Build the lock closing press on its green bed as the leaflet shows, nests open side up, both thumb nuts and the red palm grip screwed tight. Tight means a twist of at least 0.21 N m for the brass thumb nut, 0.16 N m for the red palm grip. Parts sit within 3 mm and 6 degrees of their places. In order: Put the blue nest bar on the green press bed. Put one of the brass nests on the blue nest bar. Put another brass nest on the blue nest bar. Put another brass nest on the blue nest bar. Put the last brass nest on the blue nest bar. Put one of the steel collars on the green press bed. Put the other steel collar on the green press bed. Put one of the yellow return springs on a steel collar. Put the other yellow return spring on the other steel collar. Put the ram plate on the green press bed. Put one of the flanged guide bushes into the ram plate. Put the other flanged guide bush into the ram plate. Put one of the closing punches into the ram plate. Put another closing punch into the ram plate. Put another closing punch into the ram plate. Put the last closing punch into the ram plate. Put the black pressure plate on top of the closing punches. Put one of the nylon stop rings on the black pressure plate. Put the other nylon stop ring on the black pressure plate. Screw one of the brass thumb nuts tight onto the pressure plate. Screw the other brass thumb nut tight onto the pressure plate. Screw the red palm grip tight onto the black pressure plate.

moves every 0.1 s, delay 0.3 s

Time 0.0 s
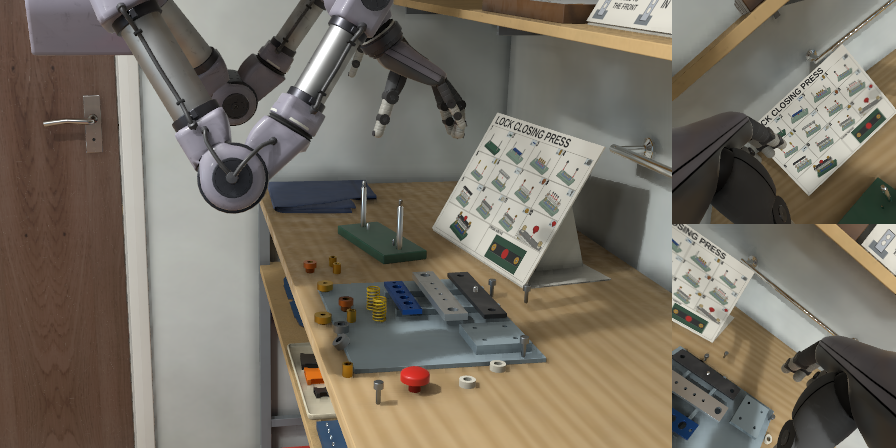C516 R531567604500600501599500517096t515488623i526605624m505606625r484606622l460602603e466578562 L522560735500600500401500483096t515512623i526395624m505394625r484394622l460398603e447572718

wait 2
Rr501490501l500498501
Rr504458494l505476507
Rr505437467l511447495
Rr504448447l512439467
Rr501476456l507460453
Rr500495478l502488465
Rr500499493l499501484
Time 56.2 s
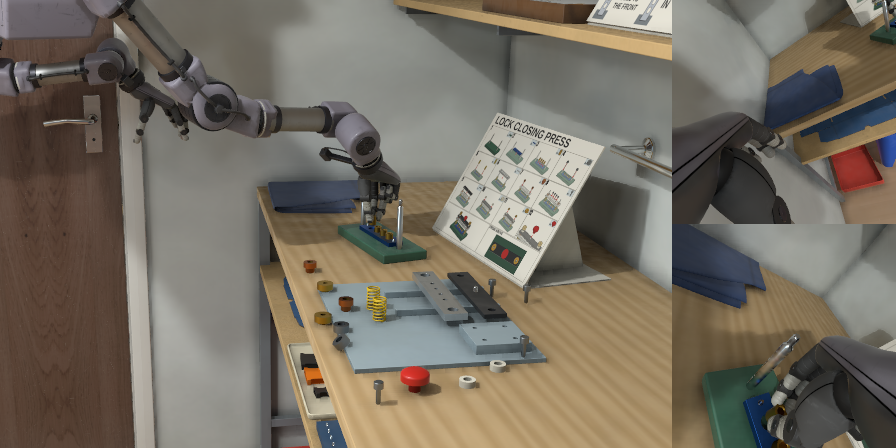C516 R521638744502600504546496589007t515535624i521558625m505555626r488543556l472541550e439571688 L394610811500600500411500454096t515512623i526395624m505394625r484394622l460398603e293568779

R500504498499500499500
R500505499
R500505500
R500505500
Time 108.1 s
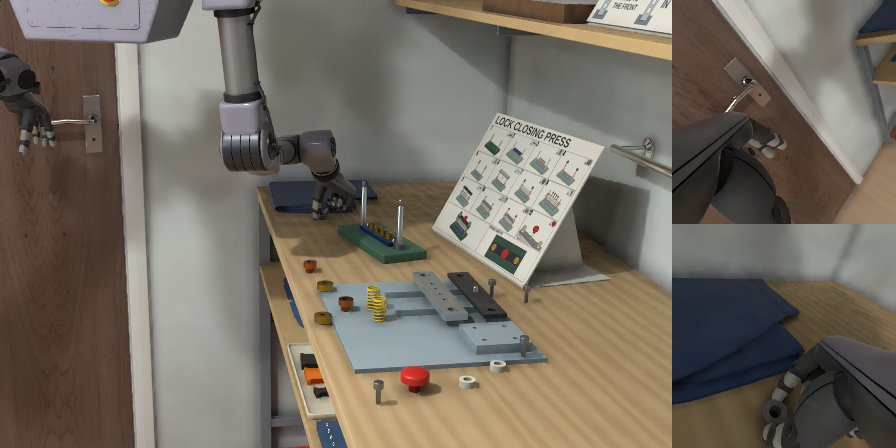C516 R493649787473594522570504571012t515526625i522563626m505543574r489540566l473538560e459590684 L328610778500600500480500402096t515512623i526395624m505394625r484394622l460398603e290568679

Rm500500497r500500497l500500498
Rm500500497l500500498
Rm500500497r500500497l500500498
hold
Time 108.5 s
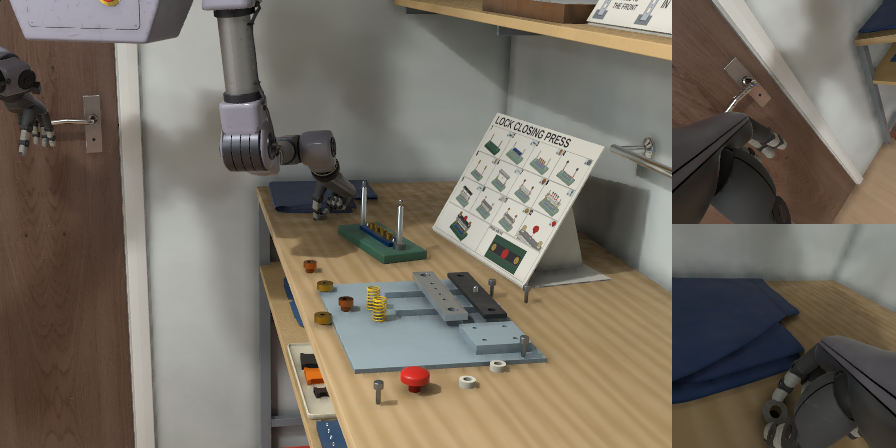C516 R493650787473594522570504571010t515527624i522562626m505543570r489540562l473538556e459590684 L328610778500600500480500402096t515512623i526395624m505394625r484394622l460398603e290568679

Rm500500497r500501497l500501498
hold
Rm500500497r500501498l500501498
R500498500
R500487499500500499500
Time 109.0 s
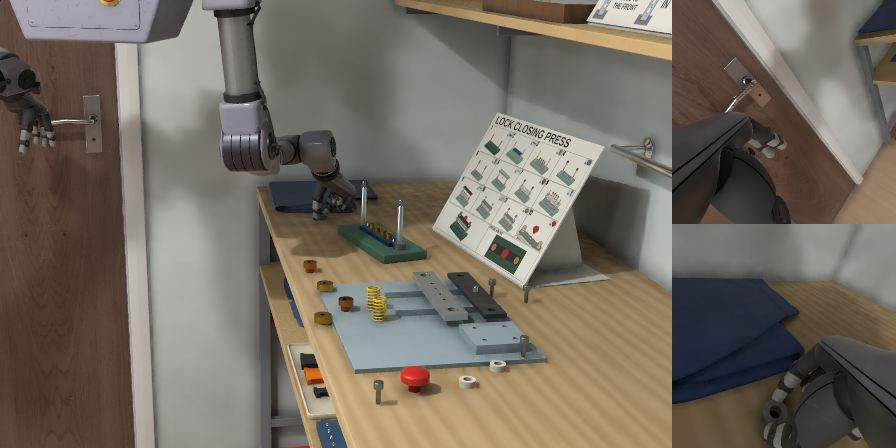C516 R493649787473594522570504571010t515527624i522562626m505543566r488541558l473538554e459590684 L328610778500600500480500402096t515512623i526395624m505394625r484394622l460398603e290568679

R502473497500501499500t502511498i499491497m500501499r500501499l500501499
R507460491500503500500t502507499i499494498
R514453483500506500500t502506499m500501501r500501501l500501500
R519454475500508500500t502507498i499493498
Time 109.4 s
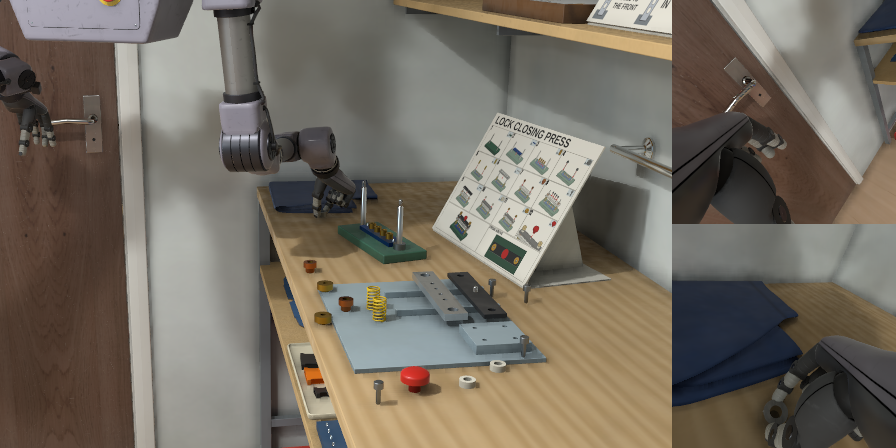C516 R493648787473594522570504571010t514527624i522562626m505543564r488541557l473539552e459590683 L328610778500600500480500402096t515512623i526395624m505394625r484394622l460398603e290568679

R522459469500510501500t502509497i499492497
R525463465500512501500t502510497i499491497m500500499
R528469462499512500500t502511497i499489496r500500499l500500499
R530476459499513500500t502512497i499488496
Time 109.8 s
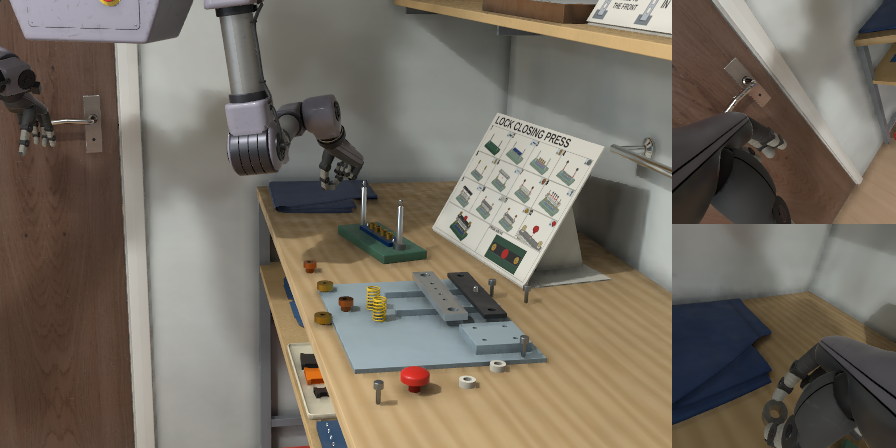C516 R499627778476594525577503563011t515527625i522562626m505545564r488543557l472540552e463590675 L328610778500600500480500402096t515512623i526395624m505394625r484394622l460398603e290568679

R530483459500514500500
R524496466500512500500t502510498i499490497
R515509478500507501500t503511498i499489497l500501500
R507510489500504501500t502510498i499490497
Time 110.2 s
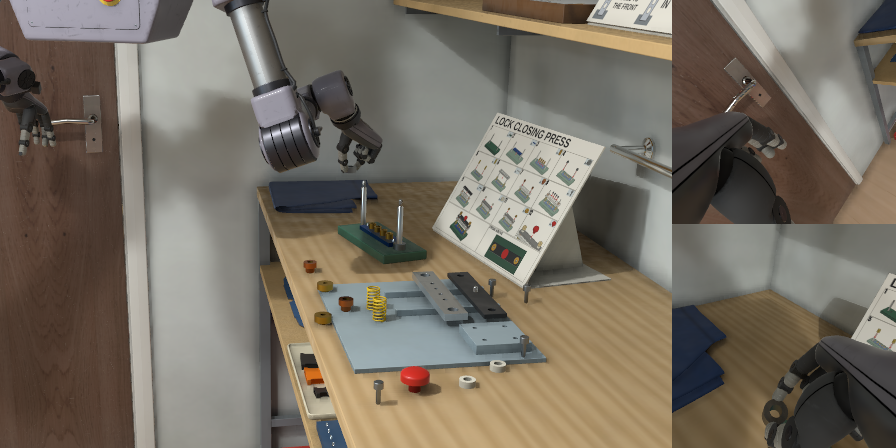C516 R511615761481594529588504548011t515528624i522562625m505545563r488543556l472540551e480583658 L328610778500600500480500402096t515512623i526395624m505394625r484394622l460398603e290568679

Rt502507499i499493498
Rt502505499i500495498m500500501r500500501l500499501
Rm500500502r500499502l500499502
Rm500500503
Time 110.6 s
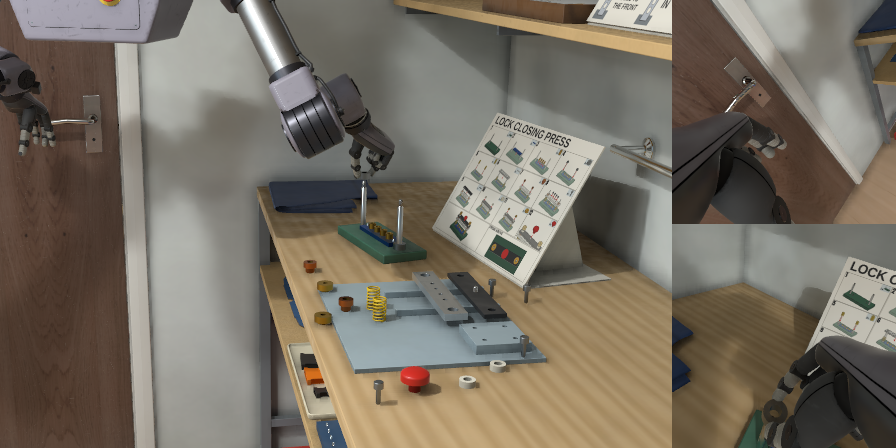C516 R517617753483594531592504538011t515527624i522562626m505545563r488543556l472541551e490574646 L328610778500600500480500402096t515512623i526395624m505394625r484394622l460398603e290568679

R499502501499500499500r500499502
R499504502
R499507502
R500509500
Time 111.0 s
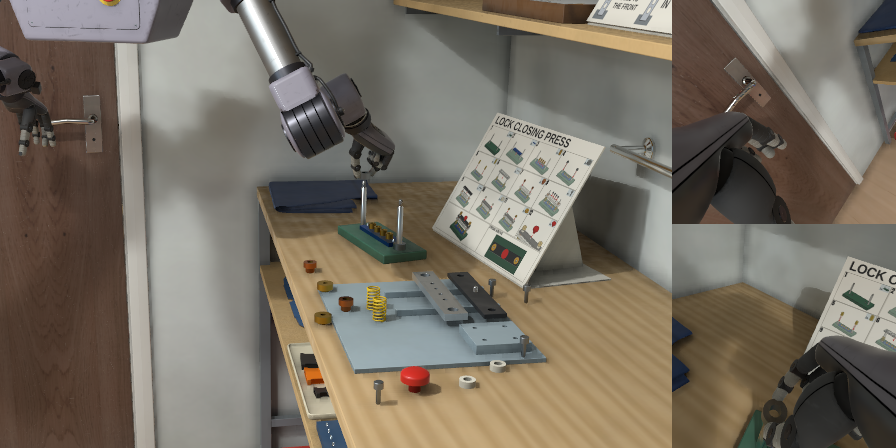C516 R517617753483594530592504539012t516527625i522563625m505544566r488542558l472540553e490574646 L328610778500600500480500402096t515512623i526395624m505394625r484394622l460398603e290568679

R500511499
R499514500
R500522500
R500528500
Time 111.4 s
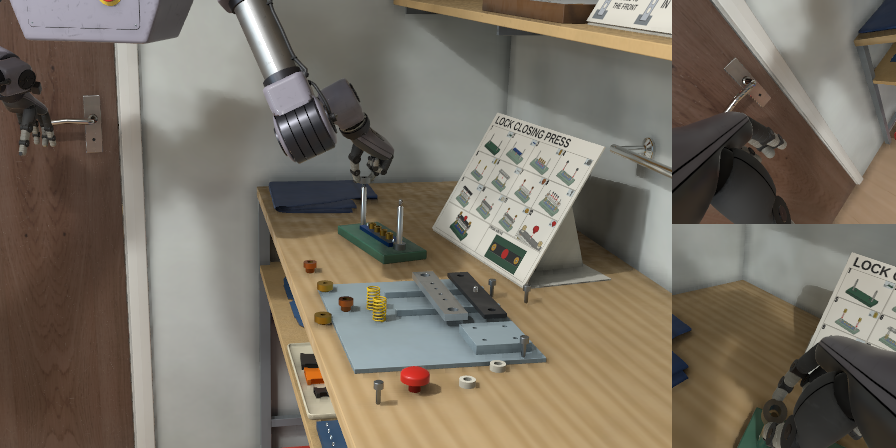C516 R517620753484594530592504538012t516527625i522563625m505545566r488541559l472540553e487576648 L328610778500600500480500402096t515512623i526395624m505394625r484394622l460398603e290568679

R500531500
R500531500t500507499i499494499l500499501
R500532500t500506499
R500530500
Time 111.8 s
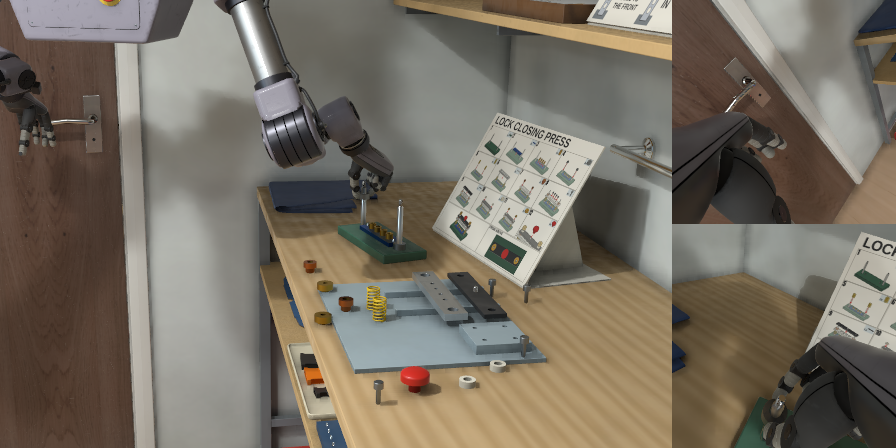C516 R517630753483594530592504538012t516527625i522563625m505545566r488541559l472540553e482579649 L328610778500600500480500402096t515512623i526395624m505394625r484394622l460398603e290569679

R500521500
R500511499t501505499i499495499
Rt501502500i500498500
R500501500t500499500i500501500
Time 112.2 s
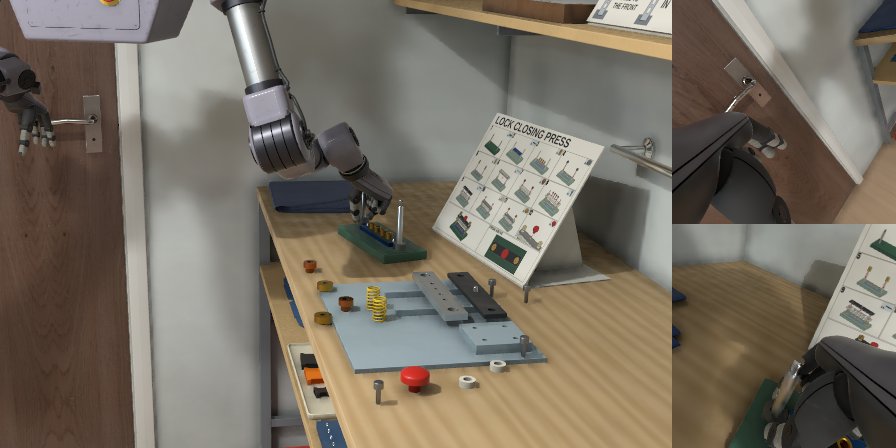C516 R517643753483594530592504539011t515527625i522563626m505545566r488541559l473539554e476582652 L328610778500600500480500402096t515512623i526395624m505394625r484394622l460398603e290569679

hold
Rt500499500i500501500
Rt500498500i500501500
Rt500496500i500503500
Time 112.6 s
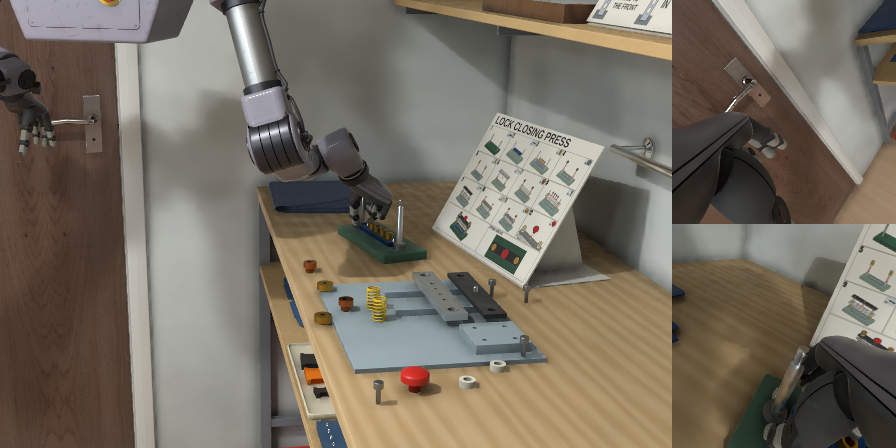C516 R517645753484594530592504539013t515526625i522564626m505545566r488541559l473539554e474583653 L328610778500600500480500402096t515512623i526395624m505394625r484394622l460398603e290568679

Rt500493500i501507499m500499502r500499502l500500502
Ri501508499m500499505r500499504l500499503
Rt500495500i501505500m500500505r500499505l500499504
Ri500501500m500500505r500500504l500499503
Ri500498500r500500503l500500502
Rt500501500m500500503r500500502l500500502
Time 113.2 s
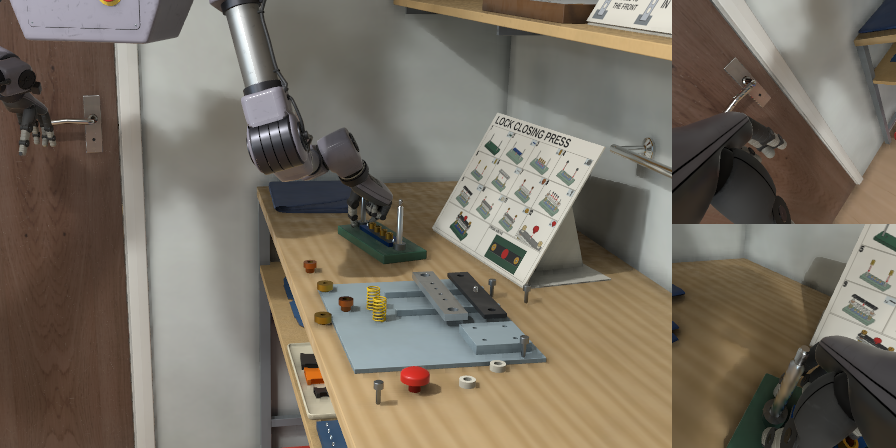C516 R517645753484594530592504538019t515522625i522568626m505544567r489541560l473539555e474583653 L328610778500600500480500402096t515512623i526395624m505394625r484394622l460398603e290568679

Rt500504500i500497500m500500501l500500501
Rt500509499i499494499m500500499r500500499l500500499
R500499500t500510498i499492498m500500497r500500497l500500497
R500490500t500506499i500496499m500500498r500500498l500500498
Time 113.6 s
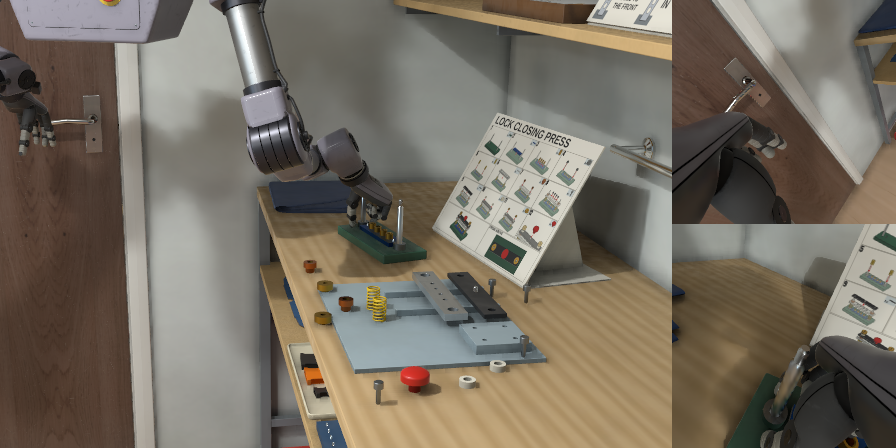C516 R517645753484594530592504538022t515520624i523570625m505544574r489540566l473538559e474583653 L328610778500600500480500402096t515512623i526395624m505394625r484394622l460398603e290568679

R500479500t500498500i501503500m500500501r500500501l500500501
R501467500t500494501i501507501
R501459501t500494501m500500502r500500502l500500502
R501455501
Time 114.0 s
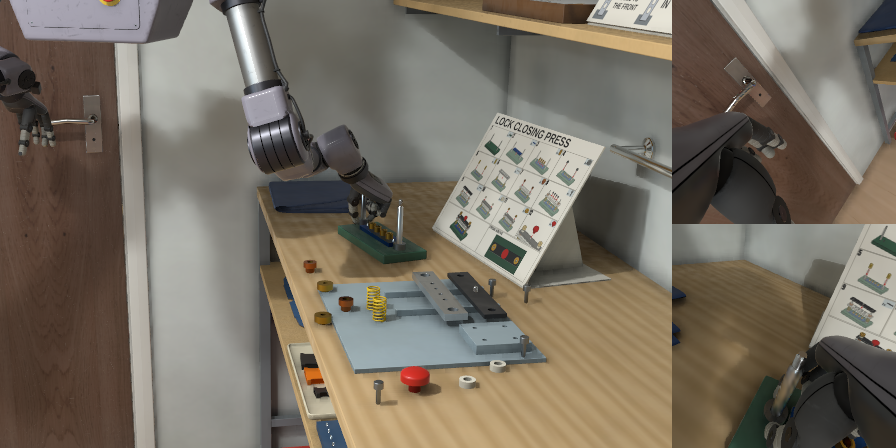C516 R516642753484594530592504538012t515527623i522565624m505544572r489540564l473538557e475583653 L328610778500600500480500402096t515512623i526395624m505394625r484394622l460398603e290568679

R500455500m500500501
R500463500
R500474501
R499485501
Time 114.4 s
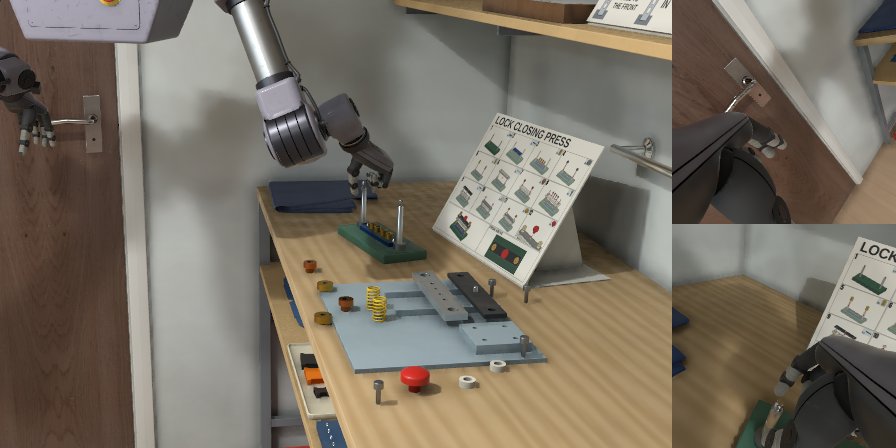C516 R517624753484594530592504538021t515521624i523571625m505544574r489540566l473538559e482579649 L328610778500600500480500402096t515512623i526395624m505394625r484394622l460398603e290568679

hold
hold
hold
B499500499
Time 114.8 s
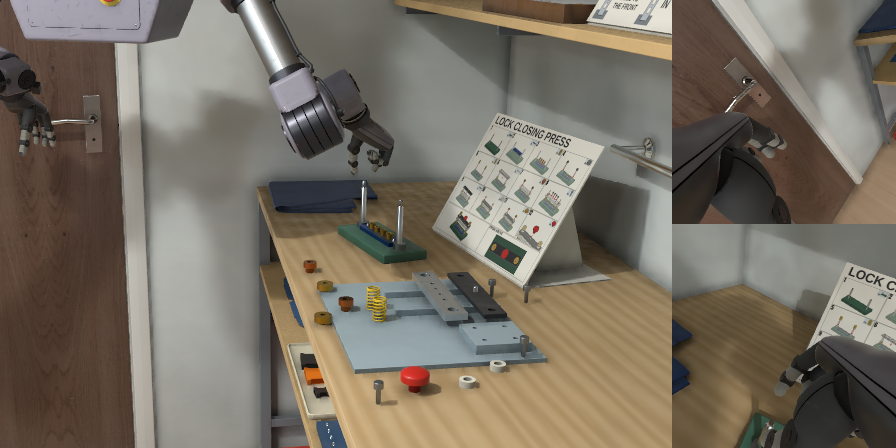C516 R517615754484594530592504538022t515521625i523571625m505544574r489540566l473538559e490574647 L328610778500600500480500402096t515512623i526395624m505394625r484394622l460398603e290568679

B495500492
B487501478
B477502461
R500501497 B468503447
B462504438
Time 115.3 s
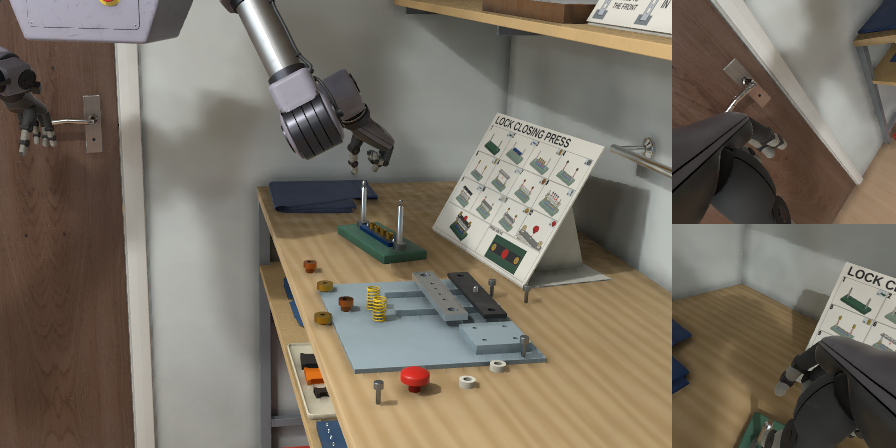C516 R517615752484594530593504538022t515521625i523571625m505544574r489540566l473538559e490574646 L329610778500600500479500402096t515512623i526395624m505394625r484394622l460398603e290568679

B458505432
B456506428
B458505431
B461504435
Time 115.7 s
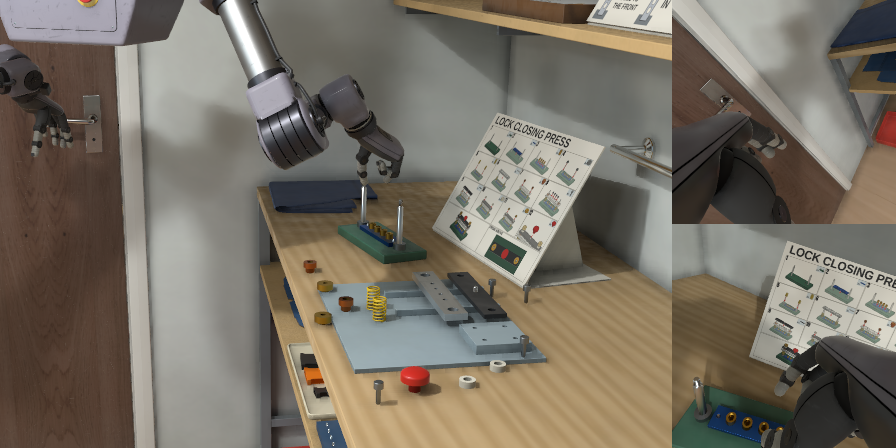C516 R522615722488594532597504524022t515521625i523571625m505544574r489540566l473538559e480574621 L339610774500600500465500406096t515512623i526395624m505394625r484394622l460398603e287569683

B467504445
B475503458
B484501474
B493500488
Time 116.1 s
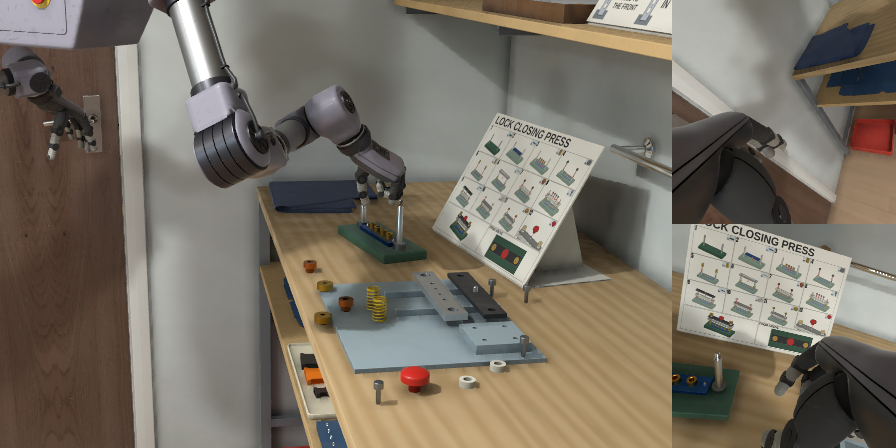C516 R521615677495594534600504504022t515521625i523571625m505544574r489540566l473538559e459574587 L353610766500600500447500416096t515512623i526395624m505394625r484394622l460398603e283569688

hold
hold
hold
hold
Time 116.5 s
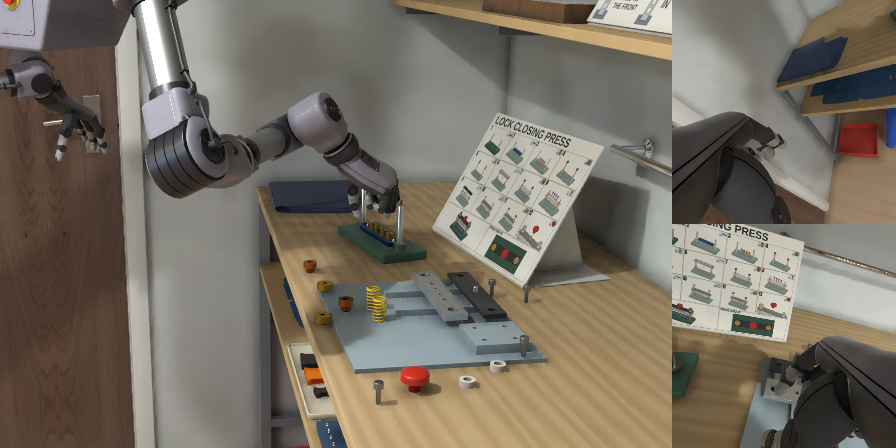C516 R517615658498594534600504495022t515521625i523571625m505544574r489540566l473538559e448574575 L358610762500600500439500421096t515512623i526395624m505394625r484394622l460398603e281569691

R501504488t500502500i500499500
R502509476500499500500t500504500
R503514462t500508499i499494499m500500498r500500499l500500499
R503517455500498500500t500501500i500501500m500499500r500500501l500500501
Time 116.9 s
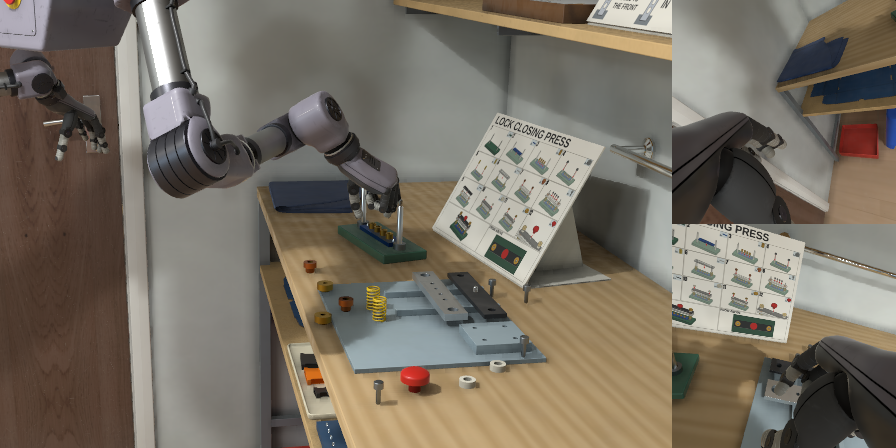C516 R518615659498594534600504495022t515521625i523571625m505544574r489540566l473538559e448574575 L358610763500600500439500421096t515512623i526395624m505394625r484394622l460398603e281568691

R503519452i500500501m500500501
R504521451500498499500i500502501m500500501r500500501l500500501
R503522454501498499500
R502522456501498500500
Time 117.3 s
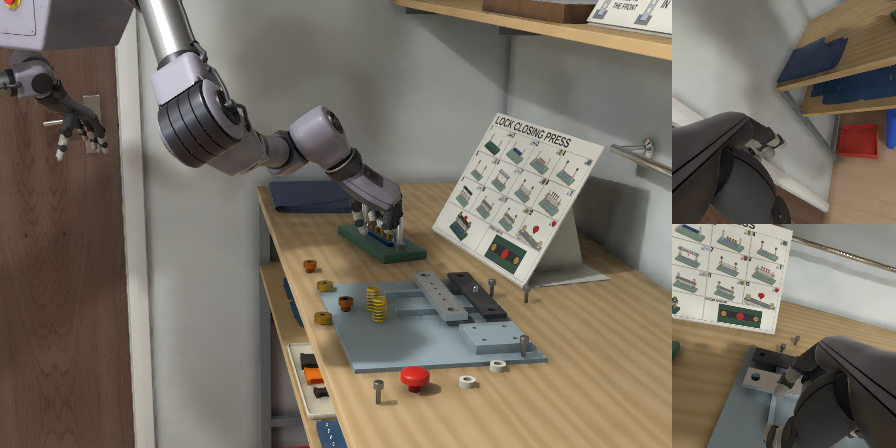C516 R518620645498594534600504496014t515526624i522568625m505544573r489540565l473538559e456556559 L358610763500600500439500421096t515512623i526395624m505394625r484394622l460398603e281568691

R502521464
R502519474500499501500
R500512488
hold
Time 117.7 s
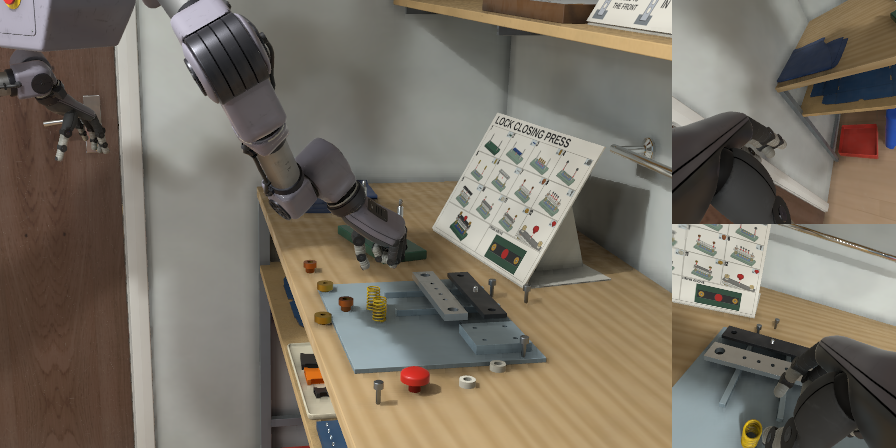C516 R519629625498594534600503499018t515523625i523570626m505544574r489540567l473538560e466535551 L358610763500600500439500421096t515512623i526395624m505394625r484394622l460398603e281568691

hold
hold
R500506500
R501512501500501499500
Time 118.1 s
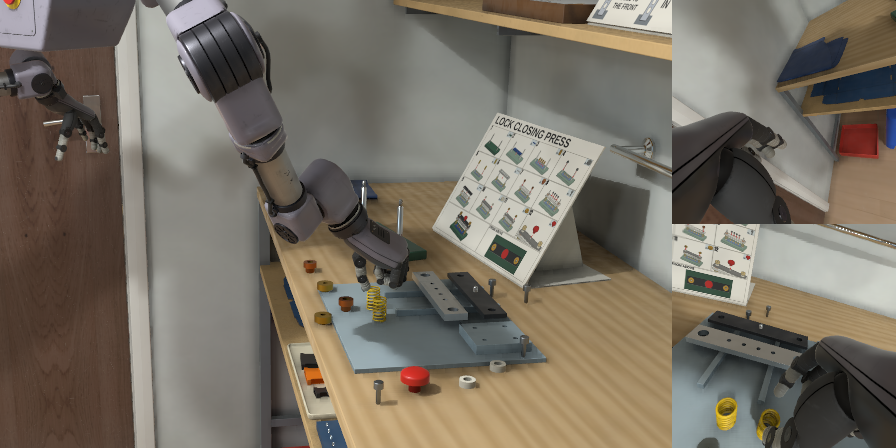C516 R519635618496594534600504500018t515523625i523570626m505544574r489540567l473538560e464536550 L358610763500600500439500421096t515512623i526395624m505394625r484394622l460398603e281568691

R500516501
R499516501t500503500i500497500
R500513500t500506500i500494500
R500509501
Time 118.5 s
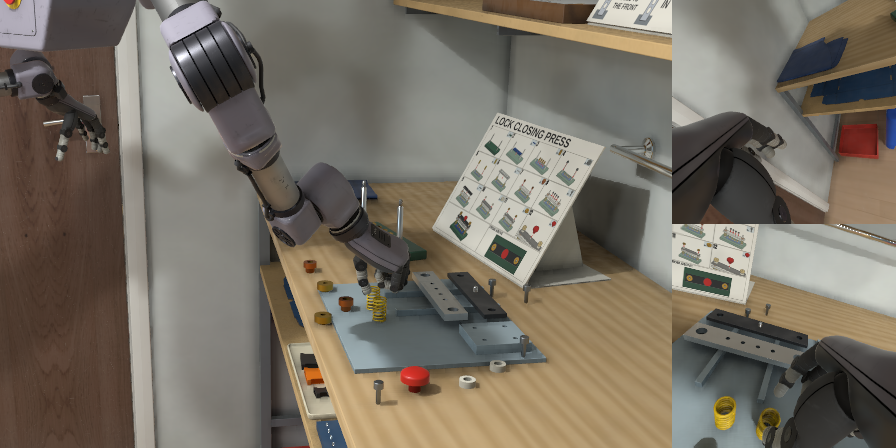C516 R520637618497594534600503500018t515523625i523570626m505544574r489540567l473538560e459541550 L358610763500600500439500421096t515512623i526395624m505394625r484394622l460398603e281569691

Rt500505500i500494500
R500501500t500502500i500494500
Rt500503499i500496499r500500499l500500499
Rt501507498i500492497m500500498r500500498l500500498
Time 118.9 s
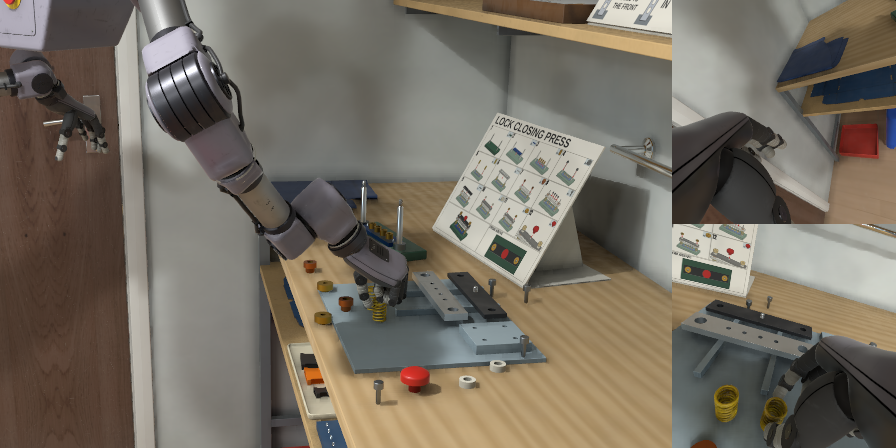C516 R520643619497594534600503500011t515528625i522565626m505544574r489540567l473538560e452550553 L358610763500600500439500421096t515512623i526395624m505394625r484394622l460398603e281569691

Rt501512497i499489496m500500497r500500497l500500497
Rm500500497r500500497
Rt501513497i499489497m500500497r500500497l500500498
Rt502512497m500500497r500500497l500500498
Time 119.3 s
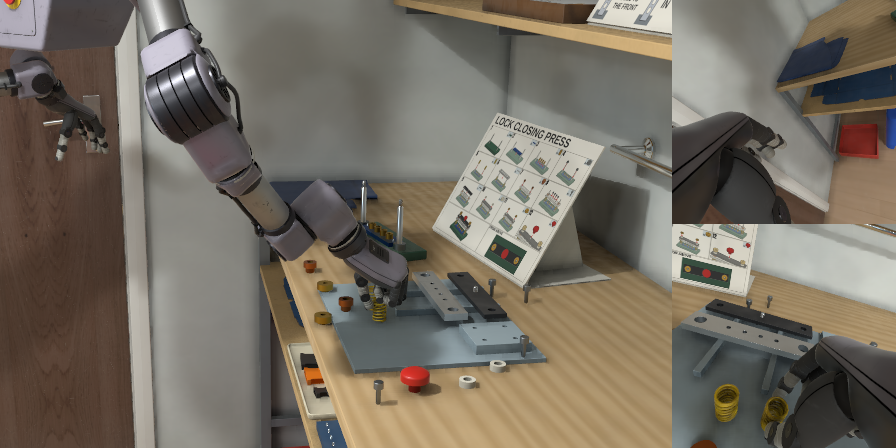C516 R520643619498594534600503500010t515528625i522563626m505544574r489540566l473538559e452550553 L358610763500600500439500421096t515512623i526395624m505394625r484394622l460398603e281568691

R500498500i499489496m500500497r500500497l500500498
R501487501i499488496m500500497r500500497l500500498
R502475505
R504467518t503512497m500500497r500501497l500501498
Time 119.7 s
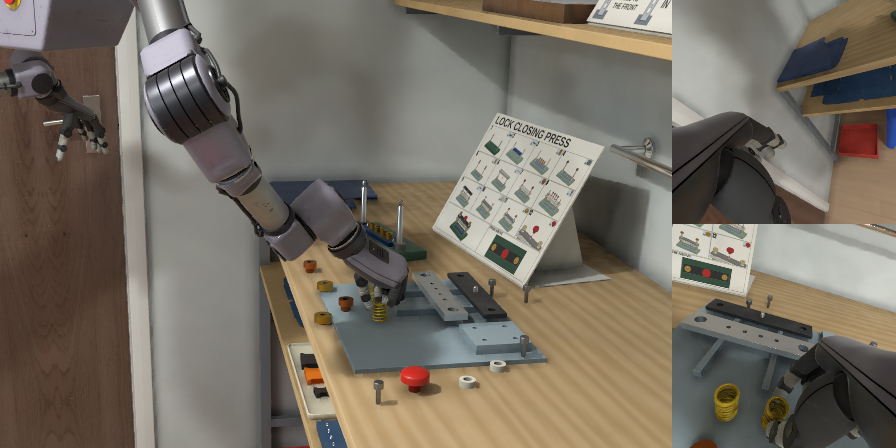C516 R520643619498594534600503499008t514530624i522563626m505544570r489540562l473538556e452550553 L358610763500600500439500421096t515512623i526395624m505394625r484394622l460398603e281568691

R505466533
R505469544m500500497r500501498l500501498
R506474547
R506478549m500501498r500501499l500501498
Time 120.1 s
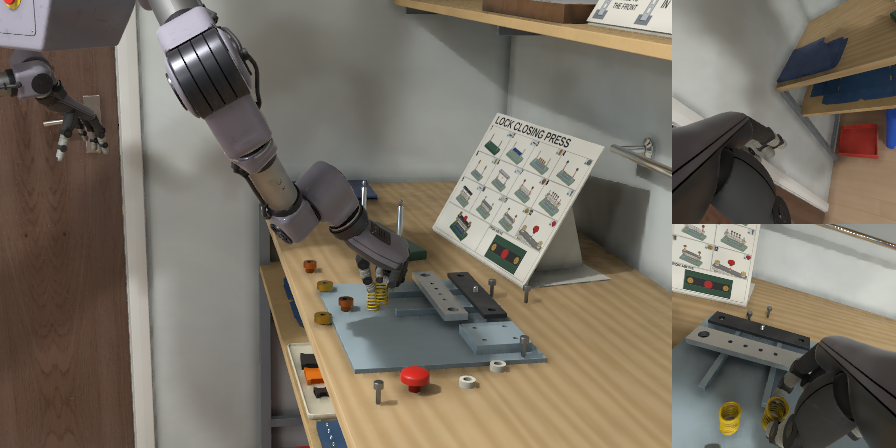C516 R521634622498594534600503499008t514530624i522562626m505544567r489540559l473538554e461540551 L358610762500600500439500421096t515512623i526395624m505394625r484394622l460398603e281568691

R506481550
R506483553
R506485553500500500500
R507486553
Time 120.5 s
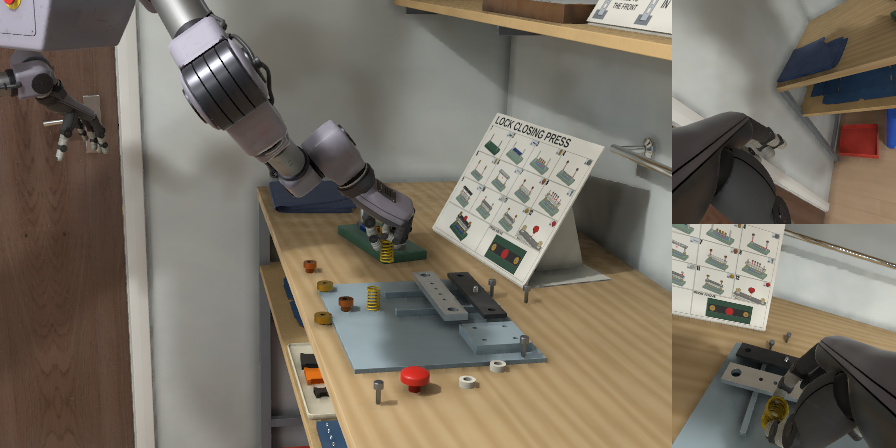C516 R523622641497594534600503499009t515529624i522562626m505544564r488542557l473539552e463548556 L358610763500600500439500421096t515512623i526395624m505394625r484394622l460398603e281569691

R508487553
R508489554
R507490554
R507492554500500500500
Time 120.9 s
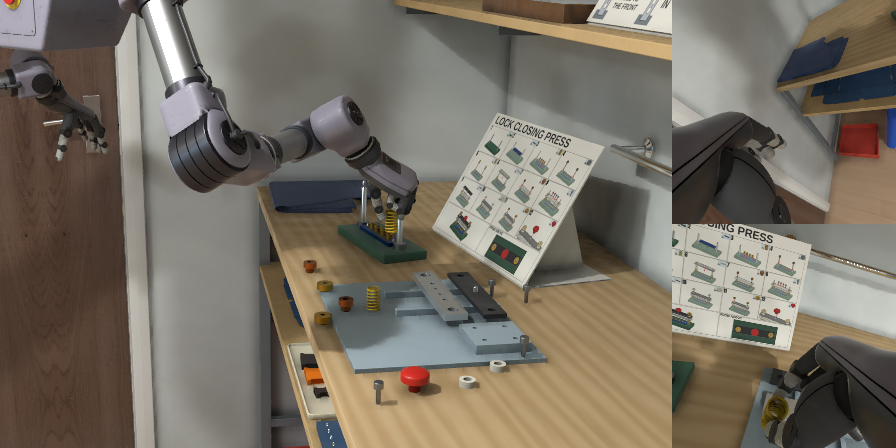C516 R527615663497594534600503499009t515529624i522562626m505545563r488542556l472540551e455574579 L358610763500600500439500421096t515512623i526395624m505394625r484394622l460398603e281569690

R507493554
R507495555
R506499552
R505505543
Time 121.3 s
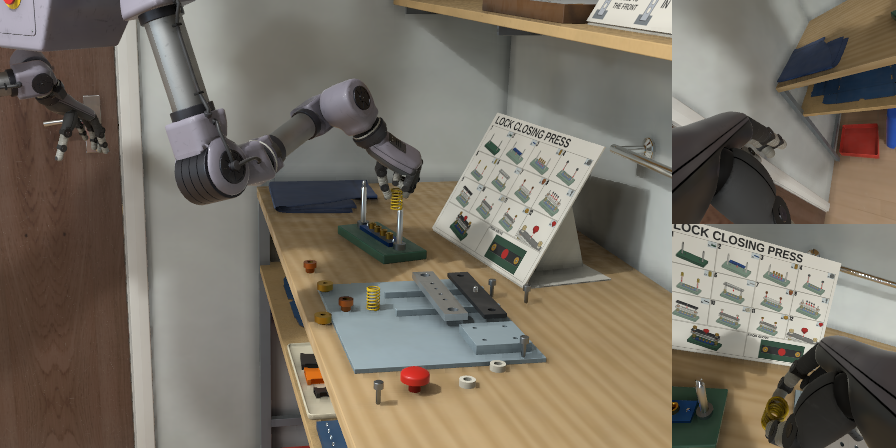C516 R530611686497594534600503500009t515529624i522562626m505545563r488542556l472540551e452587612 L358610763500600500439500421096t515512623i526395624m505394625r484394622l460398603e281569690

R504509529
R502508514
R501503504500500500500
hold
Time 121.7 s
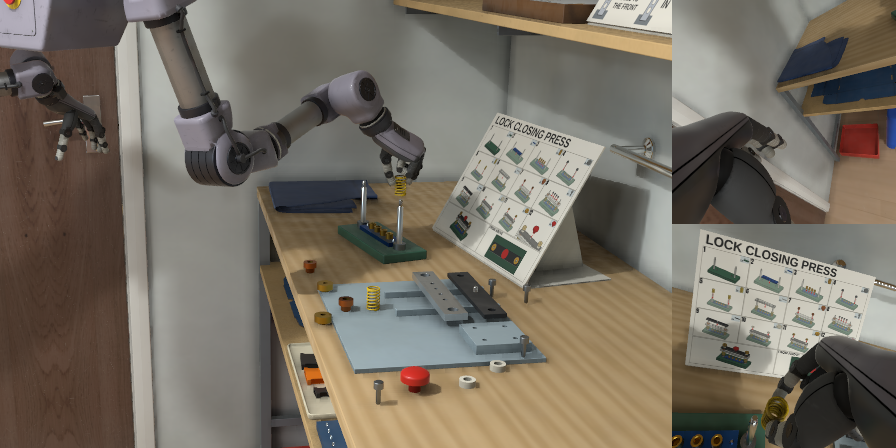C516 R533611708497594534600504500009t515529624i522562626m505545563r488542556l472540551e451586638 L358610763500600500439500421096t515512623i526395624m505394625r484394622l460398603e281569691

hold
hold
hold
R500501499499500501500
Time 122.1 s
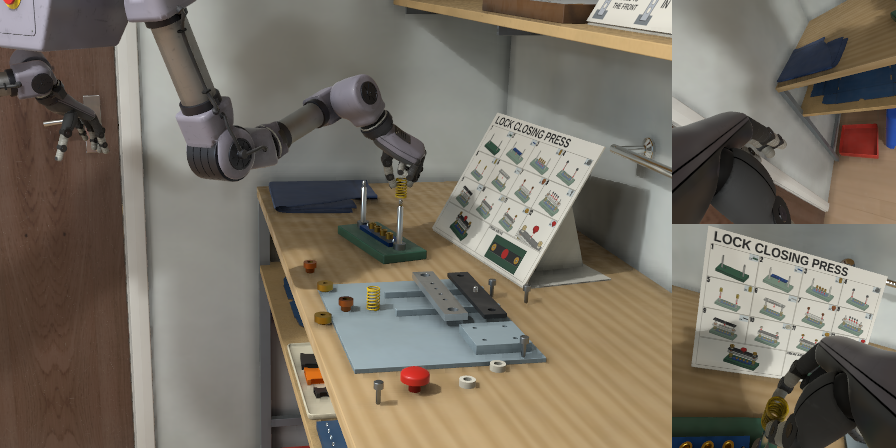C516 R534612712497594534600504500009t515529624i522562626m505545563r488542556l472540551e451585642 L358610763500600500439500421096t515512623i526395624m505394625r484394622l460398603e281568691

R500502499499500503500
R501505500
R500508500
R499512500
R499514500
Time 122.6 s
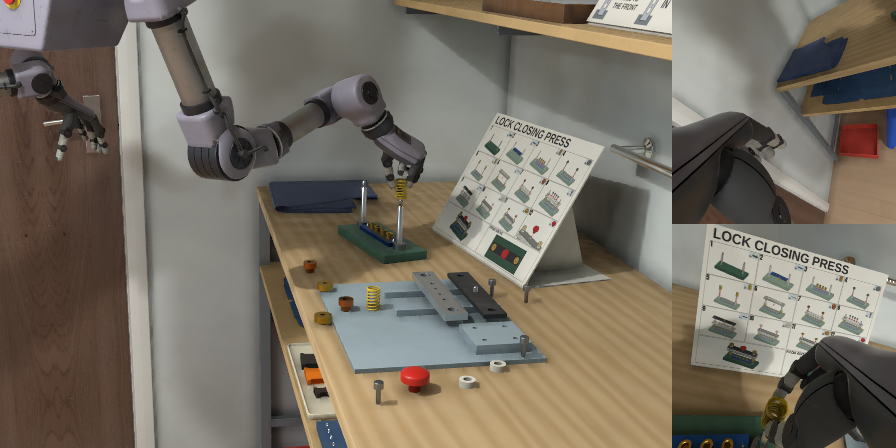C516 R534613712495594533600505500009t515529624i522562626m505545563r488542556l472540551e452585642 L358610763500600500439500421096t515512623i526395624m505394625r484394622l460398603e281568691

R500519500
R500524500
R500528499
R500528499
